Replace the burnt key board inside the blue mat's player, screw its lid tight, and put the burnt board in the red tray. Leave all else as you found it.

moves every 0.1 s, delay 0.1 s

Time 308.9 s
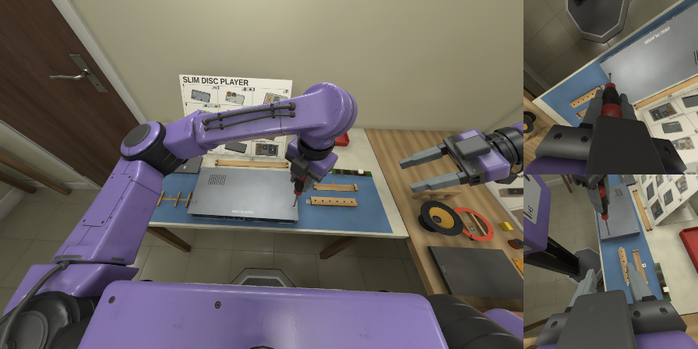C555 R585584309430571506508500600056e634578230 L527599313500600500430500572030e446567315 E502555

L500495500500496500500
L500494499500475499500e497486499
L501495499500451499500e495476498
L501497498500431499500e494467496
L501499498499420500500
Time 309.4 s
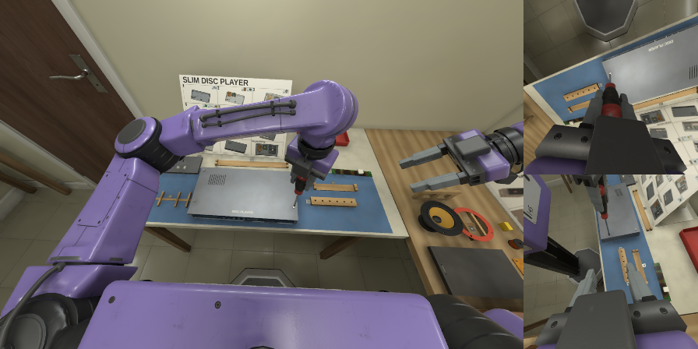C555 R585585309430571506508500600056e634578229 L527598313500600500413500550030e446564315 E502555

L502499499499416500500e496459491
L503499499499415500500
L503499500500415500500e499460487
L503499501500415500500
L502499501500414500500e502461483
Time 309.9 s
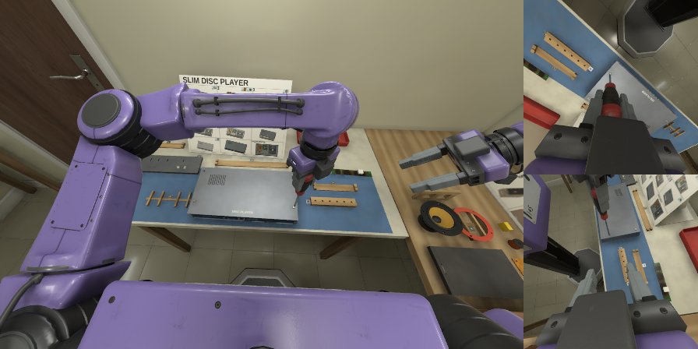C555 R585585309430571506508500600056e634578229 L528598313500600500416500446030e444549312 E502555

L502499502500414499500
L501499502500414499500e505463480
L501499503500414500500
L500499503500415500500e509465476
L500499503500415500500
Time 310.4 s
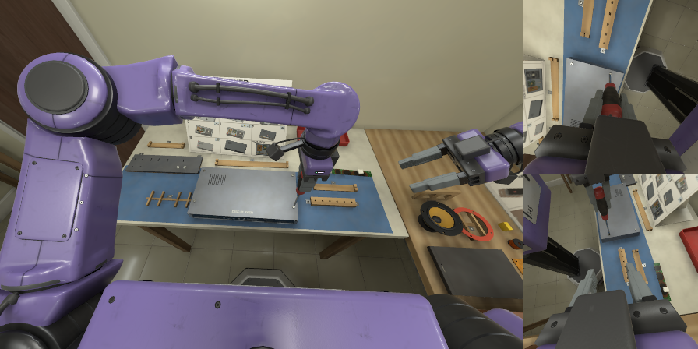C555 R585585309430571506508500600056e634578229 L529598313500600500512500401030e445534304 E502555

L499499503500415500500e511467472
L499499503500414499500
L498499503500414499500e514470469
L498499503500414499500
L497499502500414500500e518475466
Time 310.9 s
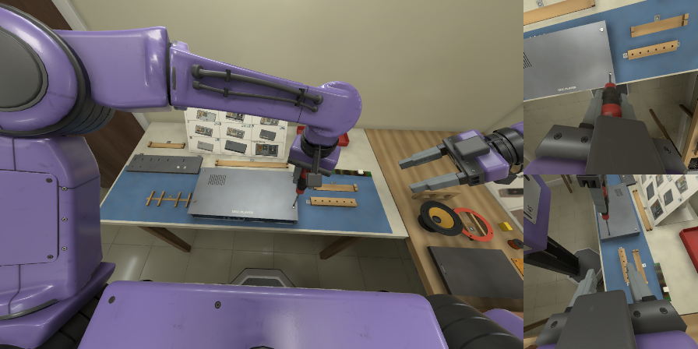C555 R585585309430571506508500600056e634578229 L529598314500600500595500468030e450521293 E502555

L497499501500415500500
L497499501500415500500
L497500500500419500500e521483464
L498503500500439500500
L498506500500468500500e504499495
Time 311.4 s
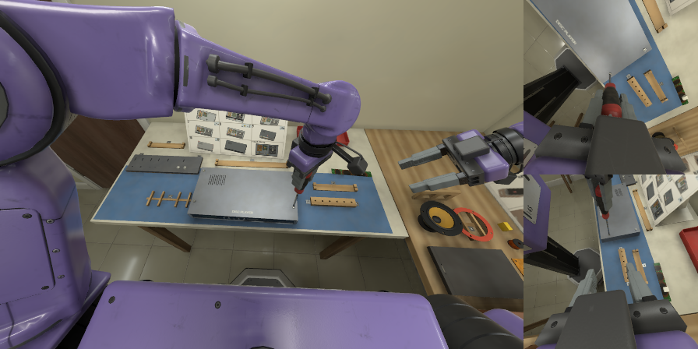C555 R585585309430571506508500600056e634578229 L528598315500600500578500563030e458512280 E502555

L500506501500509500500e492507515
L501504501500544500500e482514530
L501502501500568500500
L502502500500580500500
L502502500500584500500
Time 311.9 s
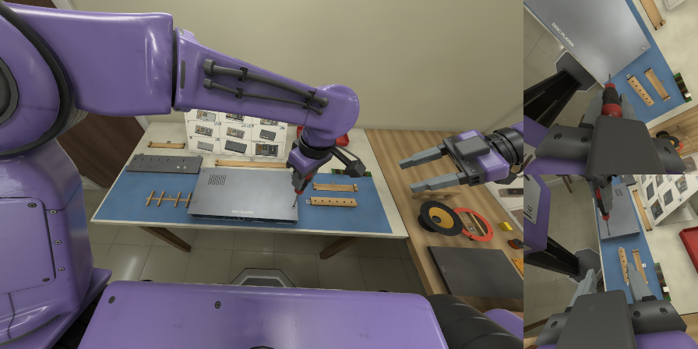C555 R585585309430571506508500600056e634578229 L528599315501600501587499550030e456514283 E502555

L502502499500586501500
L501502499500587501500e484529534
L500502499500587501500
L500502499500587501500e485536534
L499501499500587501500
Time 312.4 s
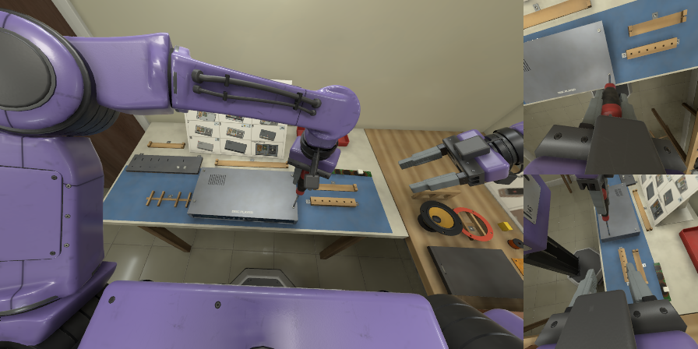C555 R585585309430571506508500600056e634578230 L529599314501600500583500444030e449523295 E502555

L499501499500587501500e489538529
L498502499500587500500
L498501499501587500500e491540524
L498501499501586500500
L498501499501586499500e494543521
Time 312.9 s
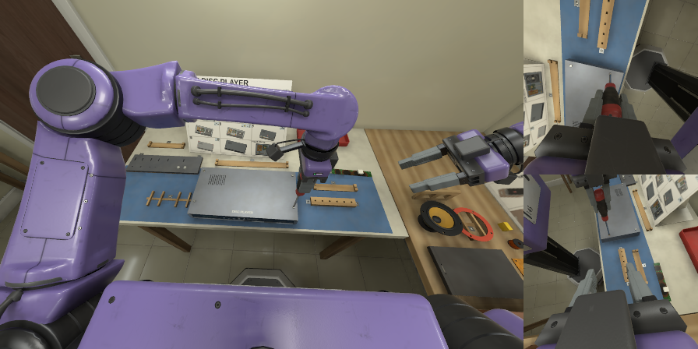C555 R585585309430571506508500600056e634578229 L529599313500600500485500401030e445536306 E502555

L498501500500586500500
L497502500500587499500e497545517
L497502501500587500500
L497501501500587499500e500545512
L497501502500586500500e502546510
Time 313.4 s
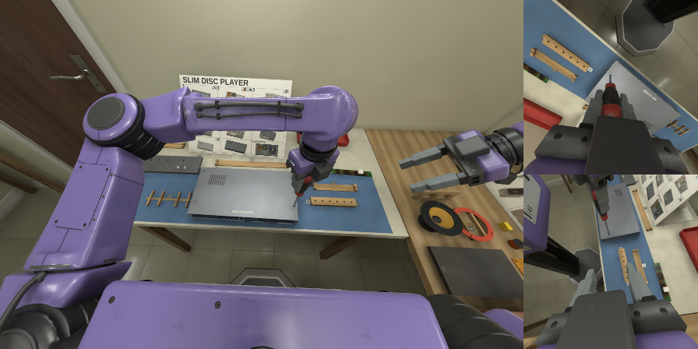C555 R585585309430571506508500600056e634578229 L528599313500600501404500470030e444551312 E502555

L497501502500586500500
L498501503500582500500e506542505
Re500499500 L498501503500561500500
L499501502
hold
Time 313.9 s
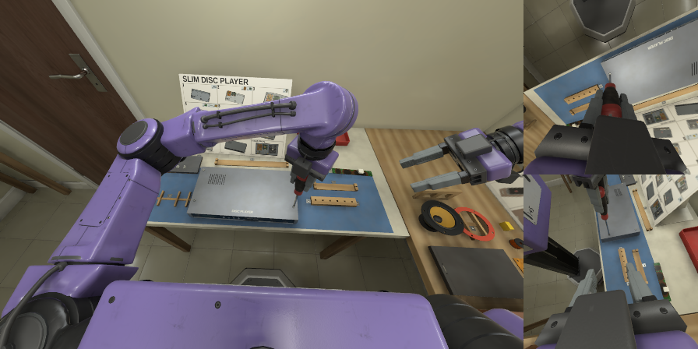C555 R585584309430571506508500600056e634578230 L527598313500600501421500562030e446565315 E502555

hold
L500501500500502500500
hold
hold
L500498500
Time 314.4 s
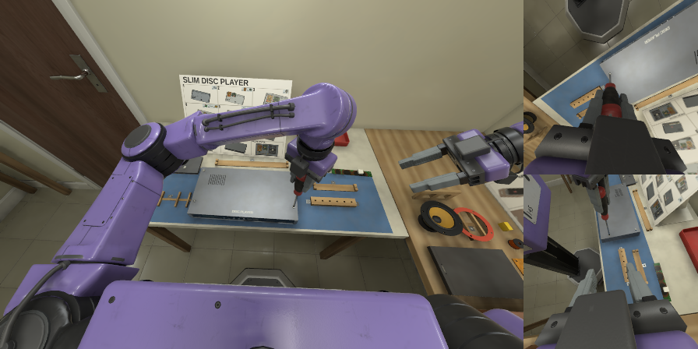C555 R585585309430571506508500600056e634578229 L527599314500600500431500572030e446568315 E502555

L500495500500495500500
L500494499500475500500e498486499
L501495498500450500500e495476498
L501497498500430500500e494467496
L502499498500420499500
L502499499500416499500e495458491
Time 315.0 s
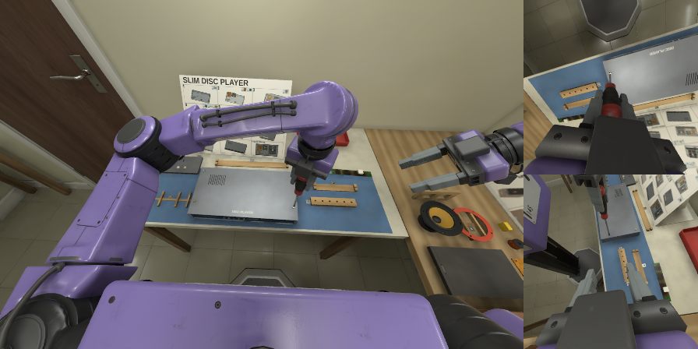C555 R585585309430571506508500600056e634578229 L527598313500600500409500541030e445562315 E502555

L503499499500415499500
L503499500499415500500e499459487
L503499501499415500500
L502499502500414500500e502462484
L502499502500414500500
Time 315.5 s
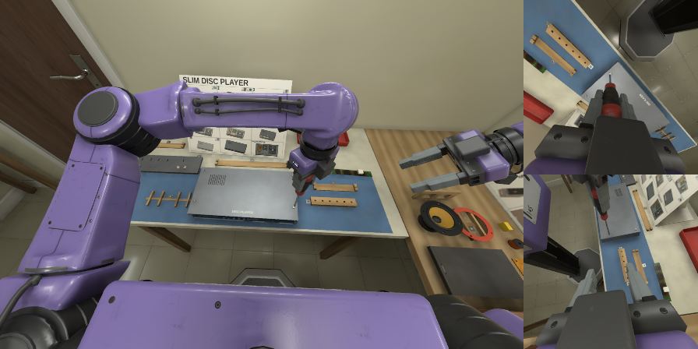C555 R585585309430571506508500600056e634578229 L528598313500600500416500446030e444546311 E502555

L501499502500414500500e505463480
L501499502500415499500
L501499503500415499500e508464476
L500499503500414500500
L499499503500414500500e512467472
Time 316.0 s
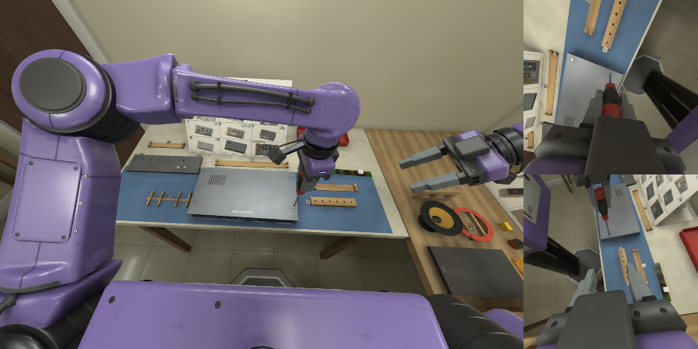C555 R585585309430571506508500600056e634578229 L529598313500600500523500403030e446532303 E502555

L499499503500414500500
L498499503500414500500e514471469
L498499503500415499500
L497499502500415499500e517474465
L497499501500415499500
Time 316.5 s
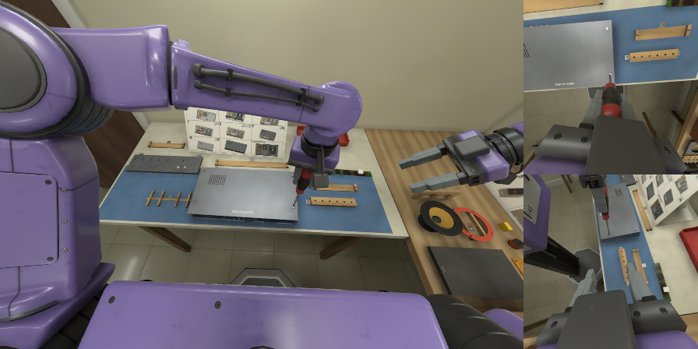C555 R585585309430571506508500600056e634578229 L528598314500600500598500479030e451519291 E502555

L496499501500414500500e521479463
L497500500500418500500e522483464
L498503500500439500500
L499506500500468500500
L500505501500508500500
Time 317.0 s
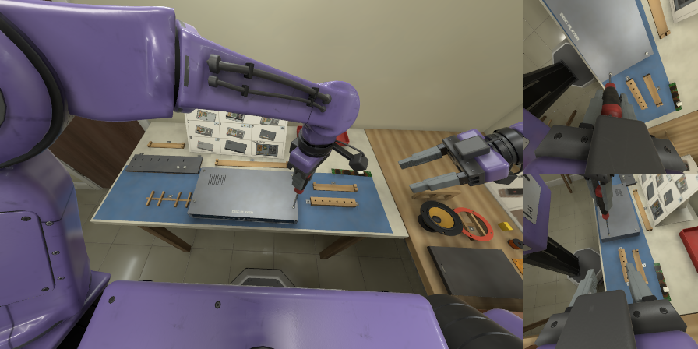C555 R585585309430571506508500600056e634578229 L528598315500600500565500576030e459512278 E502555

L501503501500541500500
L501502501500564500500e482514530
L501502500500575500500
L502502500500579500500e479522537
L501502499500580500500
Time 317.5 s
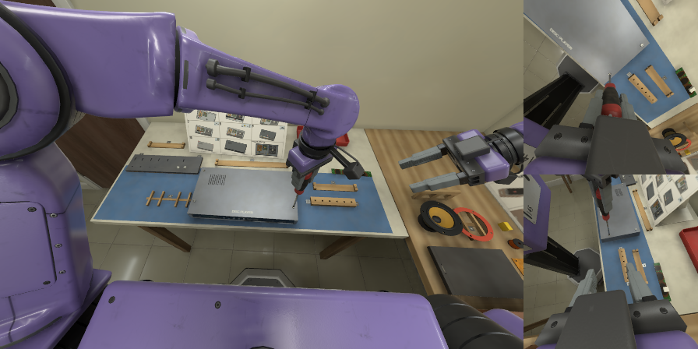C555 R585585309430571506508500600056e634578229 L528599315500600501585499552030e456514283 E502555

L501502499500581501500e482528536
L501502499500581501500
L500501499500581501500e485532534
L500501499500581501500
L499501499500581500500e487534530
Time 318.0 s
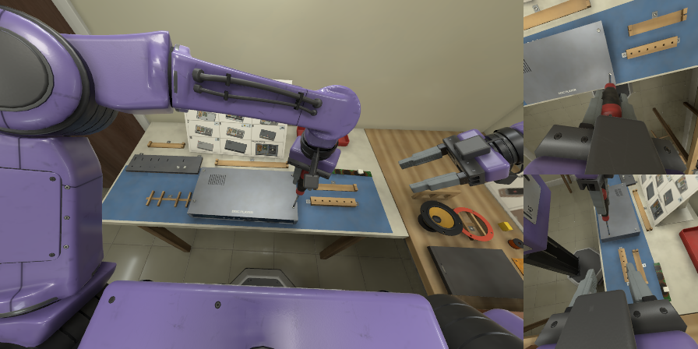C555 R585585309430571506508500600056e634578229 L529599314500600500583500444030e449523296 E502555

L499502499500581500500
L498502499501581500500e490537525
L498502499501582500500
L498502499501582500500e493540522
L498502500500582500500
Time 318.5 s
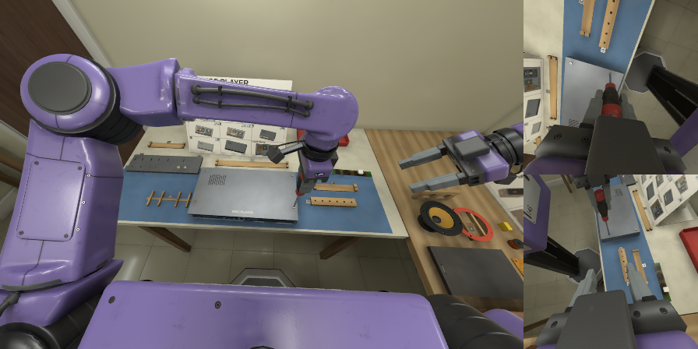C555 R585585309430571506508500600056e634578229 L529599313500600500493500400030e445536306 E502555

L498502500500582500500e496541518
L498502500500579500500
L498502500500559499500
L498502500500537499500
hold
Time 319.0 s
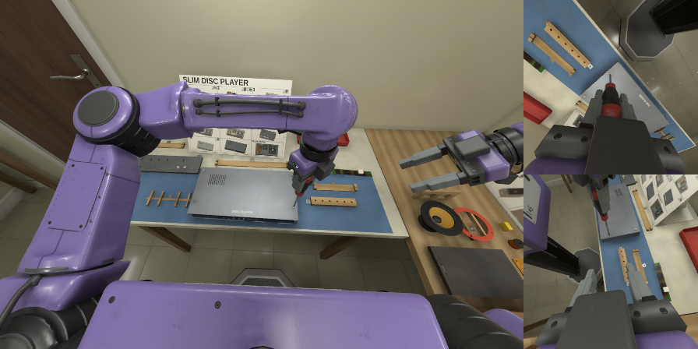C555 R585585309430571506508500600056e634578229 L528599313500600500416500445030e444548311 E502555

hold
L500502500
hold
hold
L500500500500500500500
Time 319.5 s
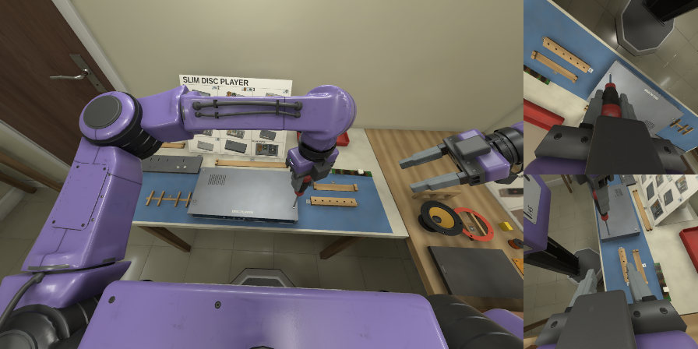C555 R585584309430571506508500600056e634578230 L528599313501600500407501463030e444550312 E502555

L500498500500497500500e501500500
L500491500500492500500e501494498
L501483501500487500500e501487496
L501477505500475500500e502478492
L501478510500462500500e503472489
L502484516500446500500e503470487
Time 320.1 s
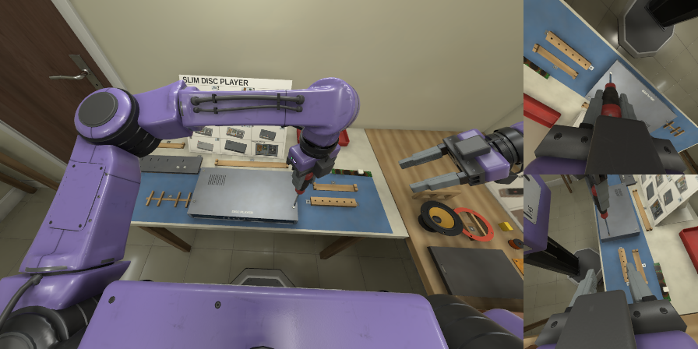C555 R585585309430571506508500600056e634578229 L528596313500600500412500453030e444547311 E502555

L502490521500434500500e505469485
L503494524500426499500e507470484
L502496525500423499500e509472483
L502497526500421499500e511473483
L501497526500421500500e513475482
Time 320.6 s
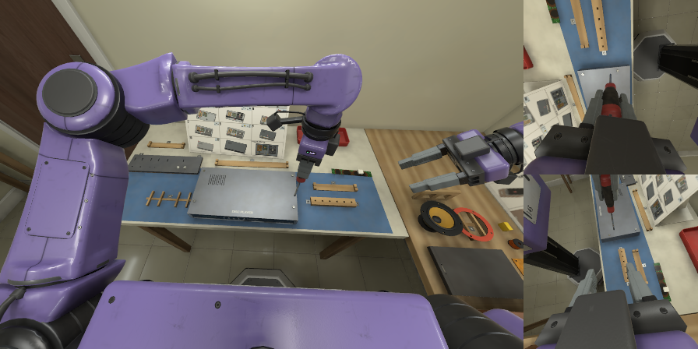C555 R585585309430571506508500600056e634578229 L529592320500600500475500403030e446536306 E502555

L501497527500421500500e516477482
L501497527500421500500e518480482
L501497527500420500500e519483482
L500497526501420500500e520485483
L499497526501420500500e521488484
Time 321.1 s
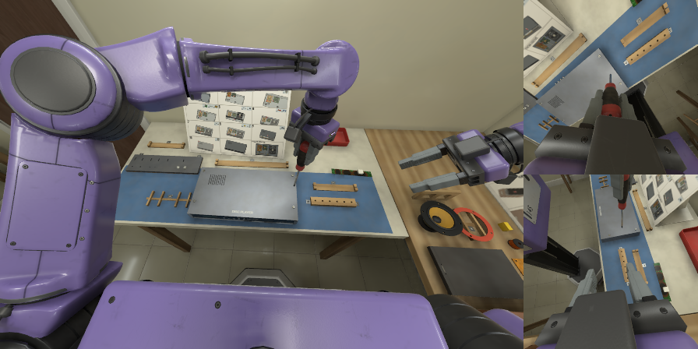C555 R585585309430571506508500600056e634578229 L529591330500600500570500429030e452528299 E502555

L499497526501421500500e521490485
L499497526500421499500e522493486
L499497525500421499500e523496487
L499498524500424499500e522499489
L499499521501430500500e518503494
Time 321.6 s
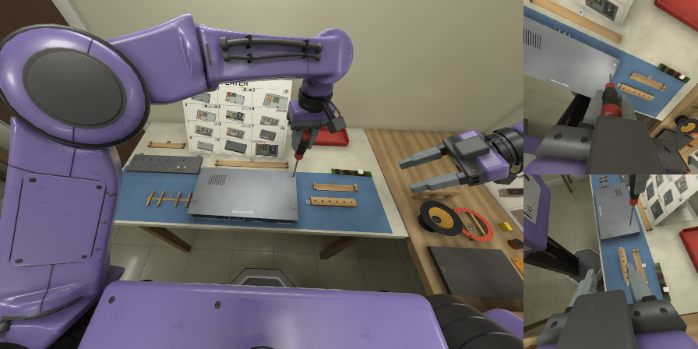C555 R585585309430571506508500600056e634578229 L529590340500600499597500525030e460524293 E502555

L499504517501445500500e511506501
L499508511501461500500e506506503
L499510506500478500500
L499508503
L499505501500496500500
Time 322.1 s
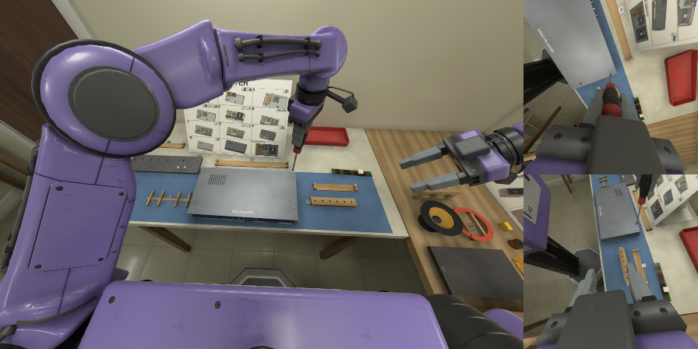C555 R585585309430571506508500600056e634578229 L529591346500600500559500581030e465526293 E502555

hold
hold
hold
hold
L502505499
L504510498
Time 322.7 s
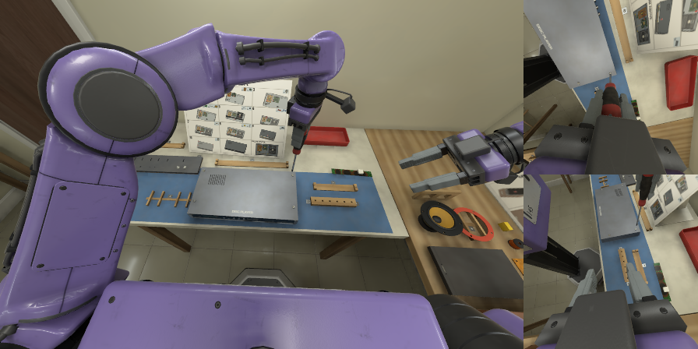C555 R585585309430571506508500600056e634578229 L529593347500600500554500584030e465526293 E502555

L504513498
L502513499
L501511499
L500509499500504500500
L500506499500525500500
